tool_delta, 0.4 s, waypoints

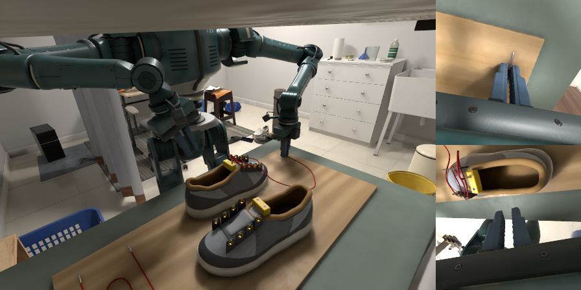R -87 262 516, 29 94 19, -69 35 -63, 12. L 236 426 754, -1 100 1, 75 0 66, 6. Base. Camera 447, -2 45 89, 100 6 0

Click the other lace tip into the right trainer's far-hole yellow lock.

R500500500 L500500495500500500494 B500500500
